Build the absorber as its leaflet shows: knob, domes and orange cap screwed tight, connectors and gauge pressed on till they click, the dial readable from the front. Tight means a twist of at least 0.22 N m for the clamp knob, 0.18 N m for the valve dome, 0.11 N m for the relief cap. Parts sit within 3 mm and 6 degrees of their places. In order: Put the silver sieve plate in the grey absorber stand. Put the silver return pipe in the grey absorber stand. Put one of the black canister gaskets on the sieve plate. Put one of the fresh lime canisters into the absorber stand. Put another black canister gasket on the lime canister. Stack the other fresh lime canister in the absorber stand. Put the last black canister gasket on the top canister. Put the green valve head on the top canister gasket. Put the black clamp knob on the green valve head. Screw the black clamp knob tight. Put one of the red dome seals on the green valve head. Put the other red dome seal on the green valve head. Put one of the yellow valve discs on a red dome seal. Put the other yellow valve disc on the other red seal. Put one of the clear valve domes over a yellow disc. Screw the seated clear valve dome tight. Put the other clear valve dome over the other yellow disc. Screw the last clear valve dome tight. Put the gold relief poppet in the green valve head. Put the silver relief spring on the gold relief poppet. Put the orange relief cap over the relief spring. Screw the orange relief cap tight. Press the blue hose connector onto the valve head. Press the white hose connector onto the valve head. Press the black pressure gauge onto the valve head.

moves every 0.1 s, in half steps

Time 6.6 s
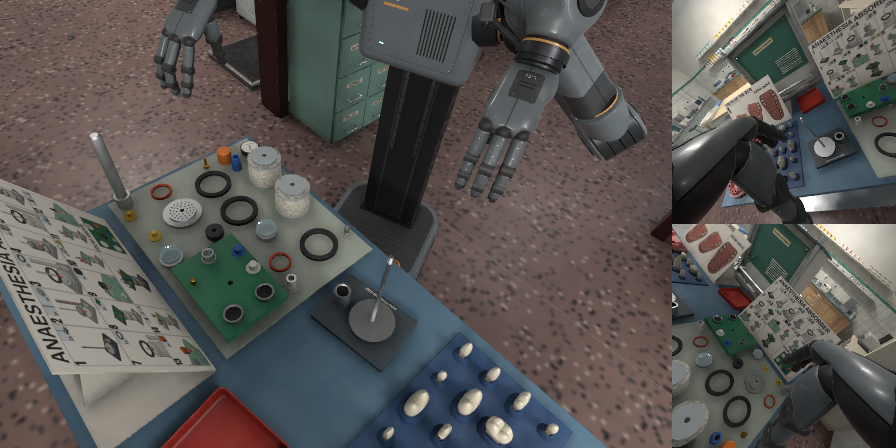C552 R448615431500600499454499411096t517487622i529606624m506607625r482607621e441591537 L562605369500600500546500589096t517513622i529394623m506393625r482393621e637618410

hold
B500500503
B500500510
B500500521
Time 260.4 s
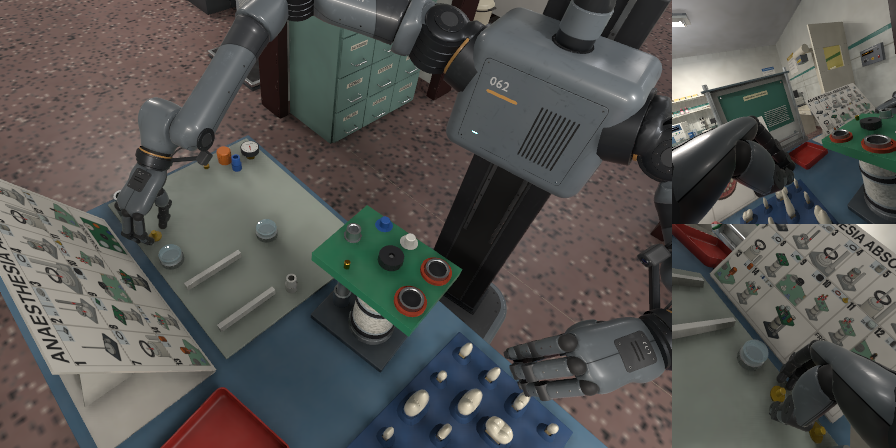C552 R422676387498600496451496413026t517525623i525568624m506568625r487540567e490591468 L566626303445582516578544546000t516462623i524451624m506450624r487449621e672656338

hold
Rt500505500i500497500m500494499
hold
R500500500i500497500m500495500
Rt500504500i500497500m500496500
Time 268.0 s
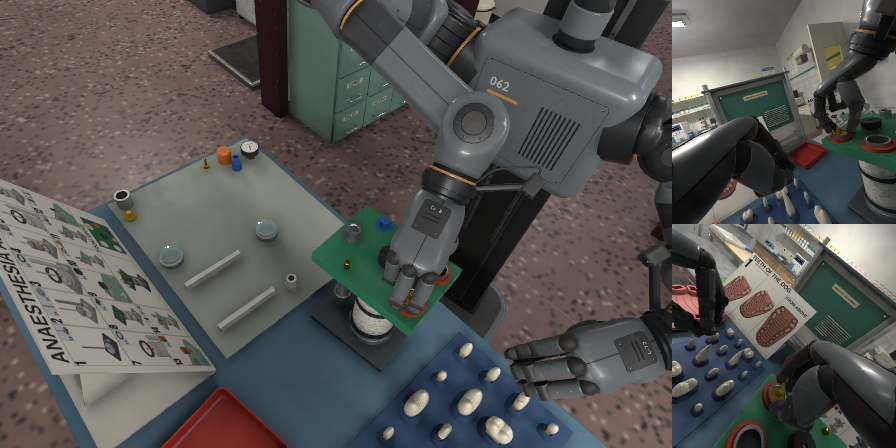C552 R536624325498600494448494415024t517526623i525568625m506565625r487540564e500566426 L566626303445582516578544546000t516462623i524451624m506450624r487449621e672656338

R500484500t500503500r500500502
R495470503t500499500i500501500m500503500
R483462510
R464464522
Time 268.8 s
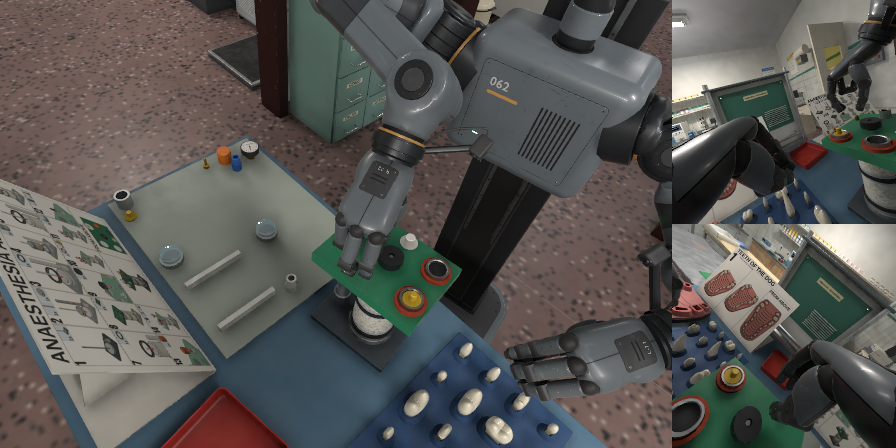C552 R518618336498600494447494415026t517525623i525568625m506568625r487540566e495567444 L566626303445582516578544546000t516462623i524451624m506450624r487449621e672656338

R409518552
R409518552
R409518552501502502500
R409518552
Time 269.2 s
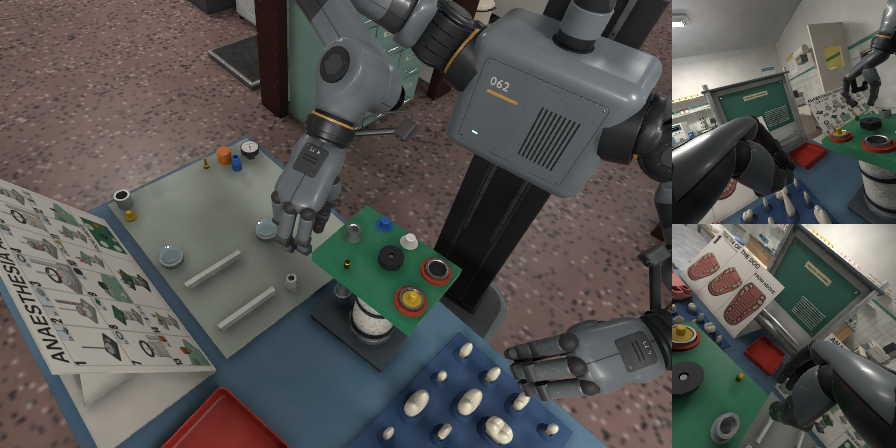C552 R498622347498600495447494416026t517525623i525568625m506568625r487540566e493572460 L566626303445582516578544546000t516462623i524451624m506450624r487449621e672656338

R409520552
R411522551 Li500497500
R411526551500502500500e511510548 Li500497500
R411530551 Li500498500
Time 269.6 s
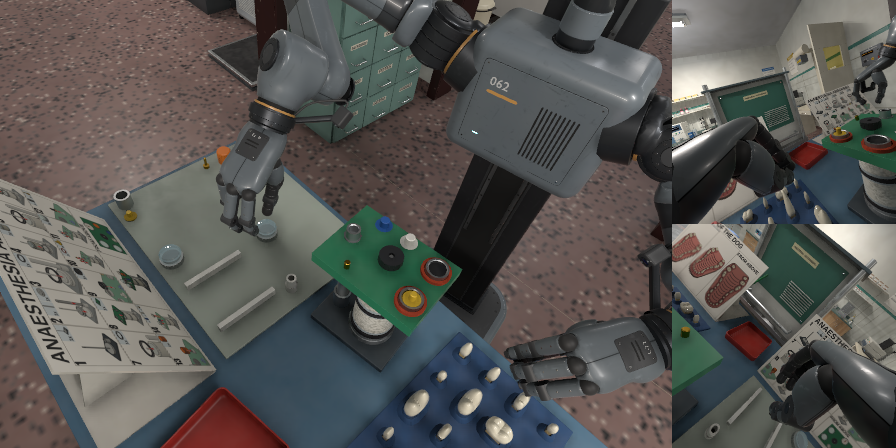C552 R481627357498600495446494416026t517525623i525568625m506568625r487540566e495576473 L566626303445582516578544546000t516462623i524451624m506450624r487449621e672656338

R412530548 Li500498500
R413534550
R415538549
R413540550501502502500
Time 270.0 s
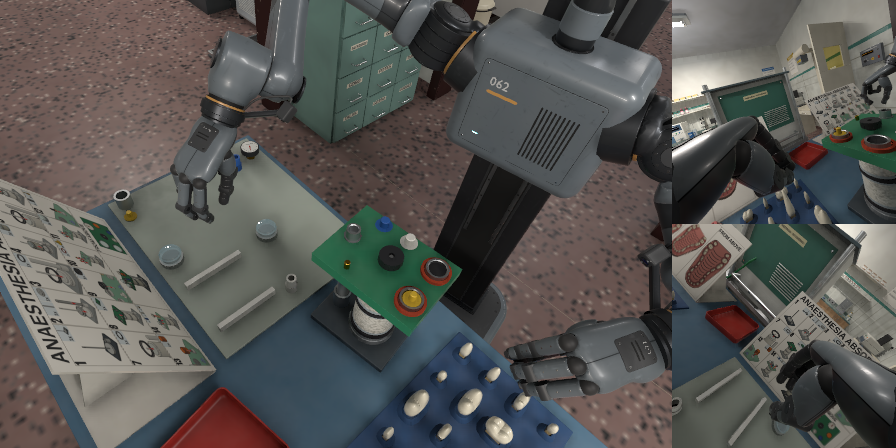C552 R459635369498600495446495416026t517525623i525568625m506568625r487540566e497579479 L566626303445582516578544546000t516462623i524451624m506450624r487449621e672656338

R415542549
R417544548500502500500
R417546548
R418546546
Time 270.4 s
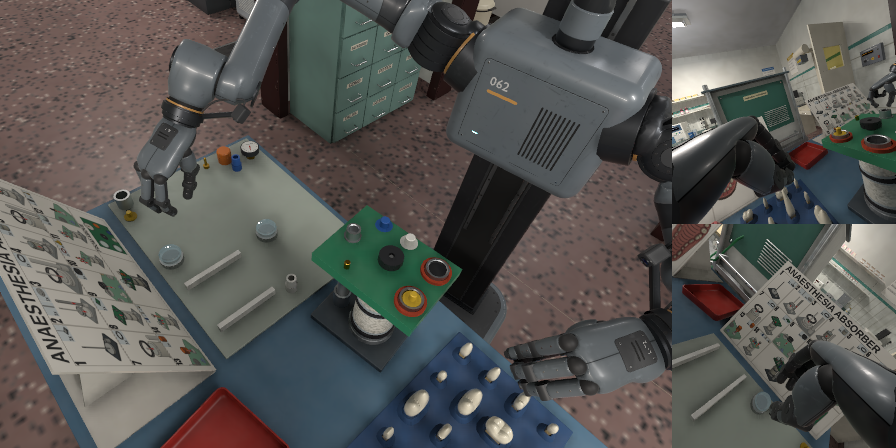C552 R443644379498600495445495417026t517525623i525568625m506568625r487540566e496581481 L566626303445582516578544546000t516462623i524451624m506450624r487449621e672656338

R418546546503502501500e490506483
R417546548e490502478
R417544548
R418544547
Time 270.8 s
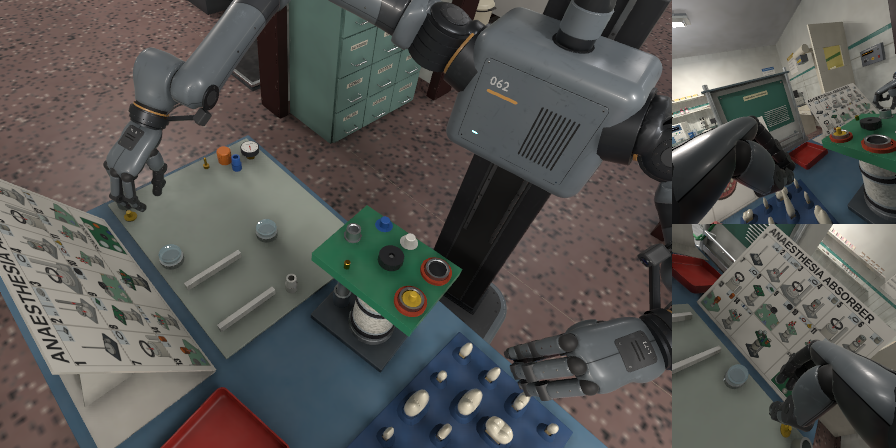C552 R422655390498600496445496417026t517525623i525568625m506568625r487540566e494583476 L566626303445582516577544546000t516462623i524451624m506450624r487449621e672656338

R423542543
R434536538501502502500
R453526527
R475514516
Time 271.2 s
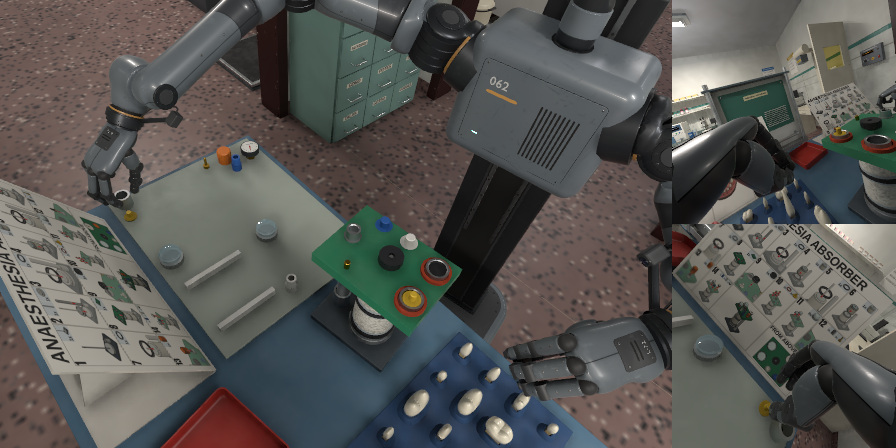C552 R408663398498600496444496417026t517525623i525568625m506568625r487540566e490588470 L566626303445582516578544546000t516462623i524451624m506450624r487449621e672656338

R490506507
hold
Li500497500
Li500497500
Li500497500
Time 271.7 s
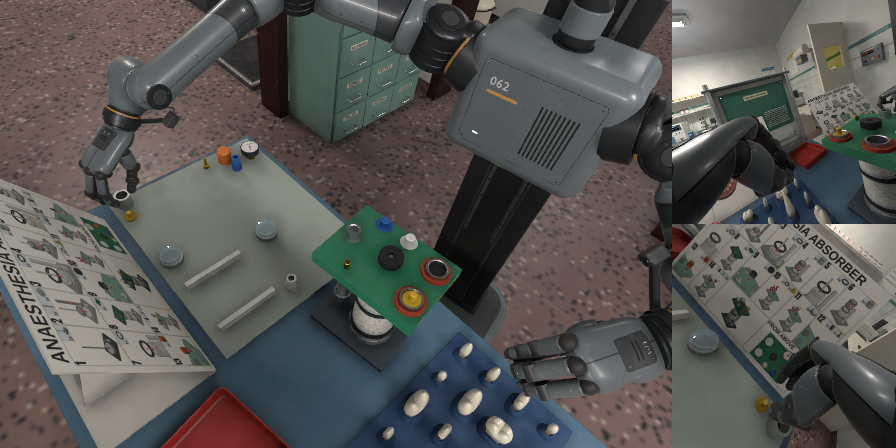C552 R407664399497600496444496417026t517525623i525568625m506568625r487540566e490589469 L566626303445582516578544546000t516462623i524451624m506450624r487449621e672656338

Li500498500
Li500498500
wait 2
R500506500
R500516500
R500532500
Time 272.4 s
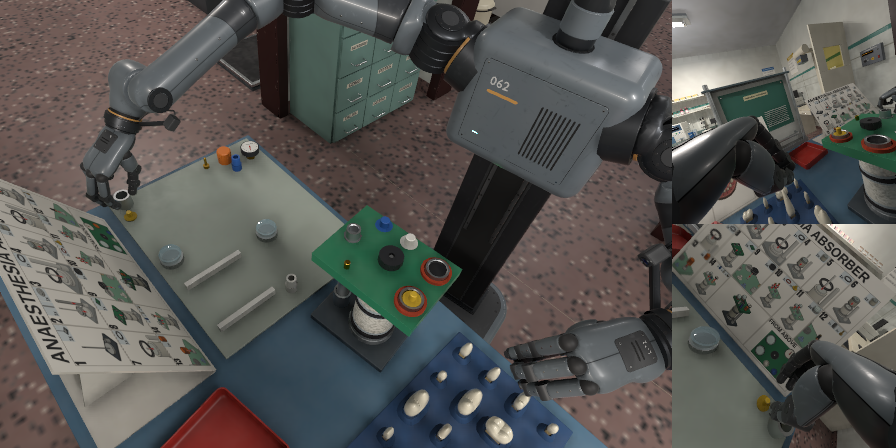C552 R407666399497600497444496417026t517525623i525568625m506568625r487540566e490589469 L566626303445582516578544546000t516462623i524451624m506450624r487449621e672656338

R500542500
R500542500
R500536500
R500528500
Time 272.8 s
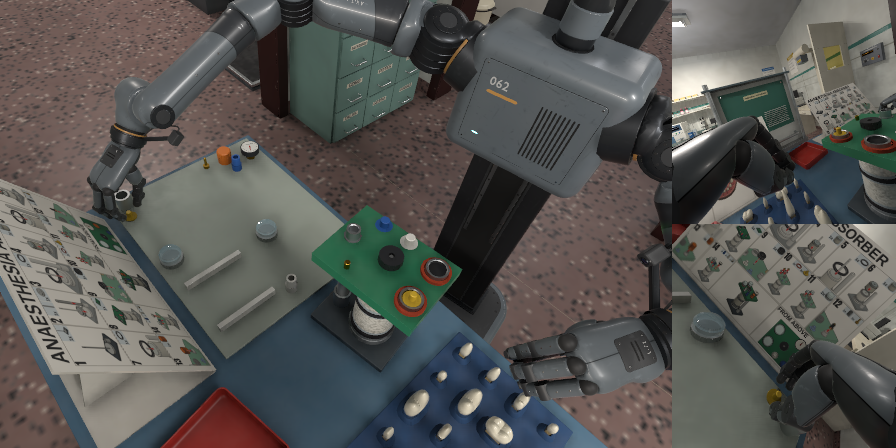C552 R407675399497600497444496417026t517525623i525568625m506568625r487540566e489593467 L566626303445582516578544546000t516462623i524451624m506450624r487449621e672656338

R501520502
hold
R500502500
hold
Rt500505500i500495500m500495500
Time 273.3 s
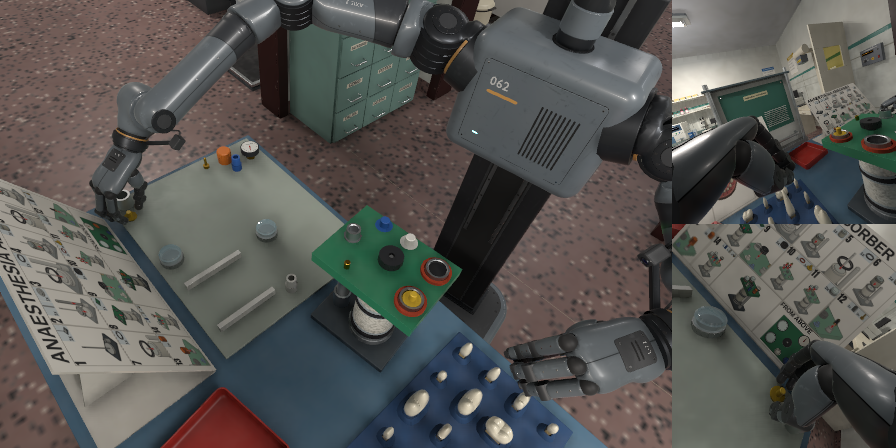C552 R407676399497600497444496417026t517525623i525568625m506568625r487540566e488594466 L566626303445582516578544546000t516462623i524451624m506450624r487449621e672656338

hold
Ri499495500m500495500
Rt500504500i499495500m500495500
Rt500504500i499495500m500495500 Li500497500
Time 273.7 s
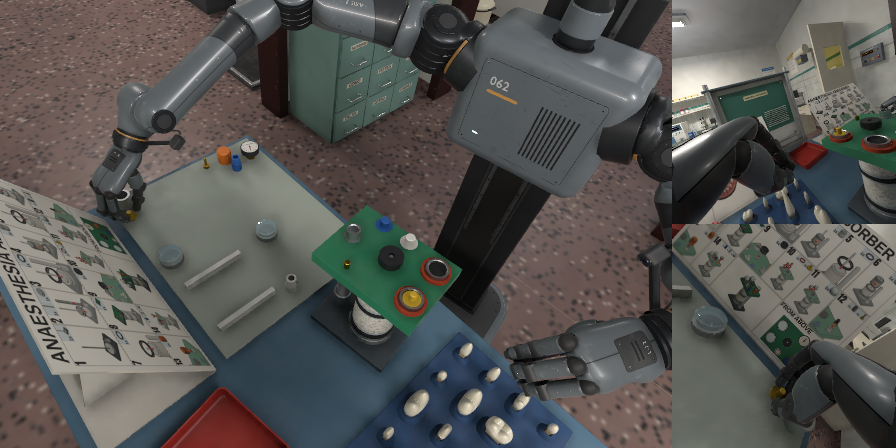C552 R407676399497600497444496417014t517531623i525561625m506562625r487540566e488594466 L566626303445582516578544546000t516462623i524451624m506450624r487449621e672656338

Ri499494500m500495500 Li500497500
Rt500504500i499494500m500495500 Li500497500
Rt500504500i499494500m500495500 Li500498500
Rt500504500i499494500m500495500 Li500498500
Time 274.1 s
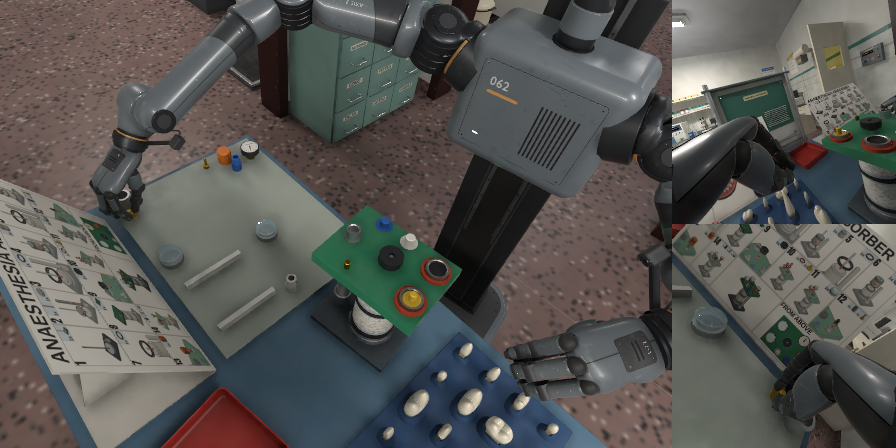C552 R407676399497600497444496417004t517535624i524555625m506556625r487540566e488594466 L566626303445582516578544546000t516462623i524451624m506450624r487449621e672656338

Rt499500500i500498499
Rt500504499i500497498m500499499r500500499
Rt501506498i500497498r500500497
R500496500t501507498i500497499m500499499
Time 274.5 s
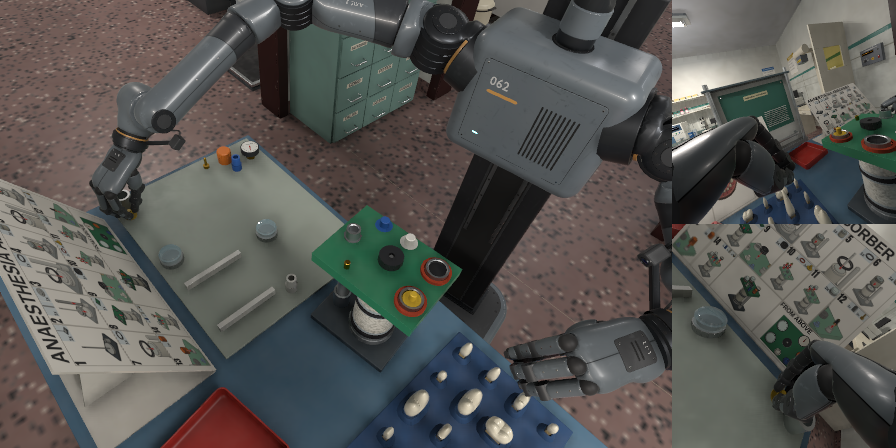C552 R407676399497600497444496417002t517536623i524554625m506555624r487540565e489594466 L566626303445582516578544546000t516462623i524451624m506450624r487449621e672656338

R500488500m500498499r500500497
R500474500t501504499i500496499r500500497
R500460500e505478506
R500458500
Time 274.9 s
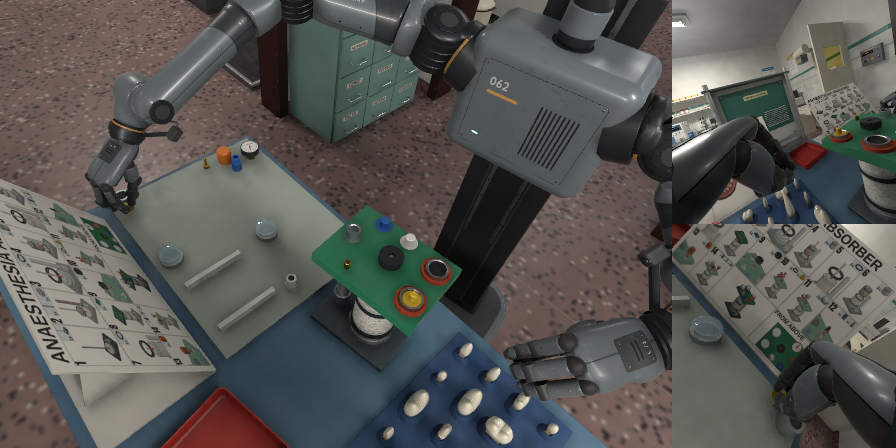C552 R407670399497600496444495417001t517536623i524554625m506554624r487540561e489592467 L566626303445582516578544546000t516462623i524451624m506450624r487449621e672656338

R500466500
R500480500r500501499
hold
R500498500
Li500497500
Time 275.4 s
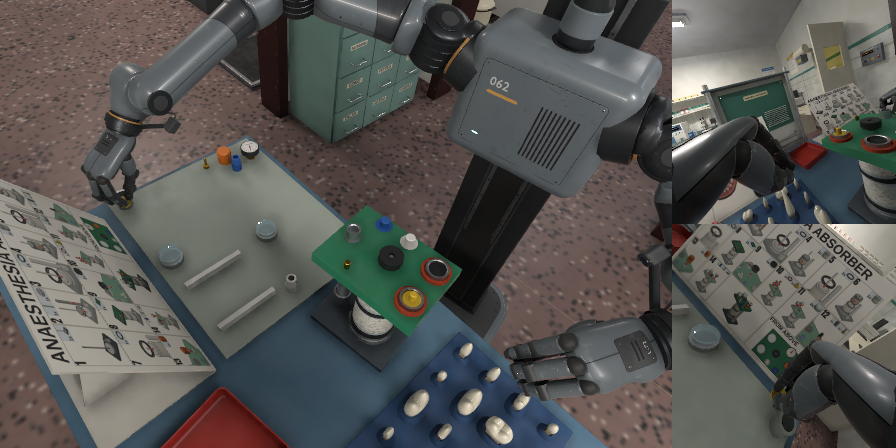C552 R407667399497600497444496417001t517536623i524554625m506554624r487541561e490590468 L566626303445582516578544546000t516462623i524451624m506450624r487449621e672656338

Li500497500
Li500497500
Li500498500
R505498497 Li500498500
R517492494
R537480485
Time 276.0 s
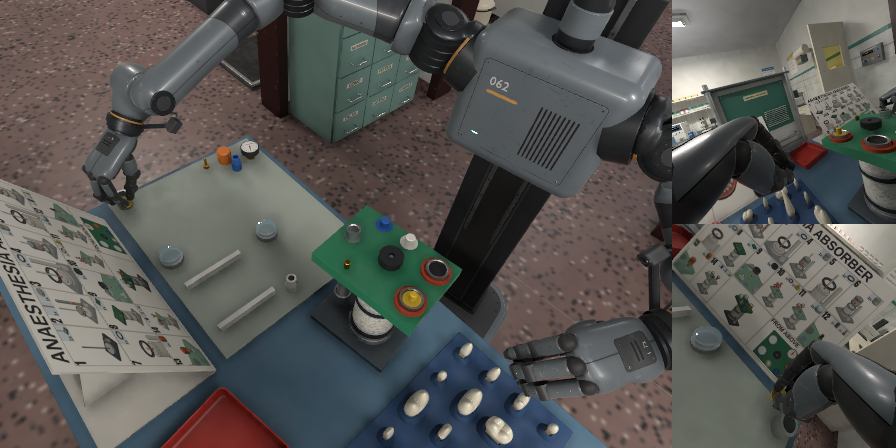C552 R408666399497600497444496417001t517536623i524554625m506554624r487541560e490589469 L566626303445582516578544546000t516462623i524451624m506450624r487449621e672656338

R561466474
R577458466
R586454462t501506499i500496499
R589452460499498498500t501506498m500498499r500500499
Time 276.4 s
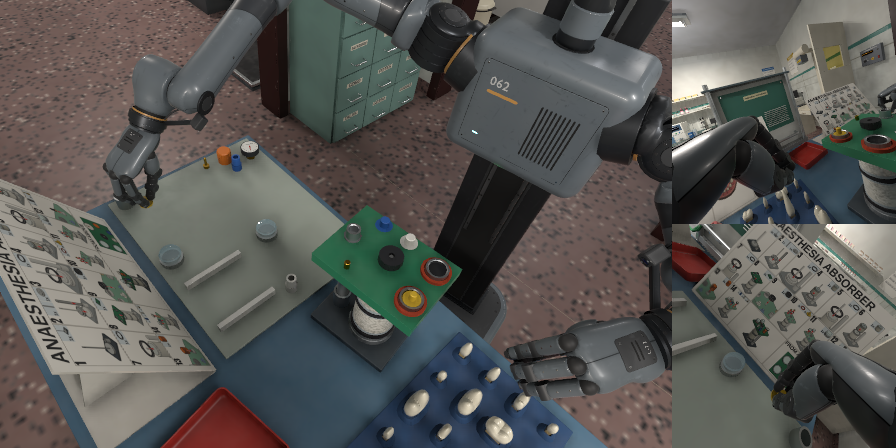C552 R421659393497600497444495417001t517536623i524554625m506554624r487541560e494583478 L566626303445582516578544546000t516462623i524451624m506450624r487449621e672656338

R591452459t501507498r500501498
R590454462i500495498m500497499
R589454460 Li500497500
R589452460500498500500r500500499 Li500497500
